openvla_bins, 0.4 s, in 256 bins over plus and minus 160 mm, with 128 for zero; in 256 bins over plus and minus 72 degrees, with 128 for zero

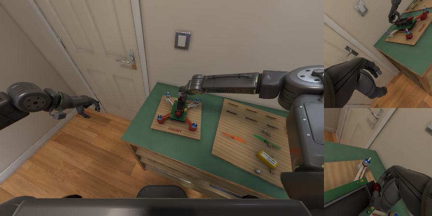R 122 -58 661, 0 64 77, -24 -74 62, 10, tips 14 23 90, 15 54 91, 5 37 59, -8 34 53, -17 33 48. L -315 22 491, 0 64 77, -50 67 -56, 32, tips 13 -17 104, 20 -62 105, 5 -62 105, -8 -34 55, -18 -32 50. Base. Head 0 50. Camera 563, 0 -64 -77

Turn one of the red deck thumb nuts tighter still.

128 128 127 128 140 142 0 129 129 127 128 127 128 128 128 127 128 128 126 128 128 126 128 128 128 128 128 128 103 128 128 128 128 128 128 128 128 128 128 128 128 128 128 128 128 128 128 128 128
